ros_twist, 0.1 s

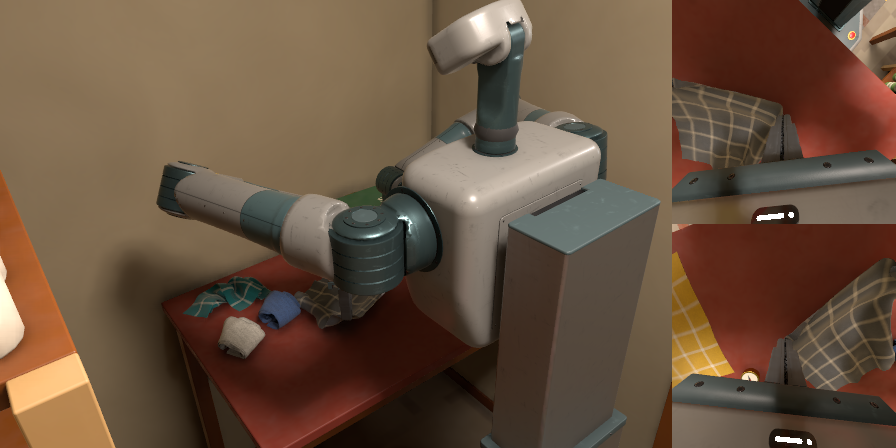R 488 -144 77, 0 0 -100, 45 89 1, 2. L 425 59 79, 0 0 -100, -71 71 0, 2. Base. Camera -520 660 980, 73 -46 -50, -56 -82 -7

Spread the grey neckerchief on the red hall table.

right_twist: {linear: {x: 0.000, y: 0.000, z: 0.000}, angular: {x: 0.00, y: 0.00, z: 0.00}}
right_gripper: {position: 0.000}
left_twist: {linear: {x: 0.000, y: 0.000, z: 0.000}, angular: {x: 0.00, y: 0.00, z: 0.00}}
left_gripper: {position: 0.000}
cmd_vel: {linear: {x: 0.000, y: 0.000}, angular: {z: 0.00}}
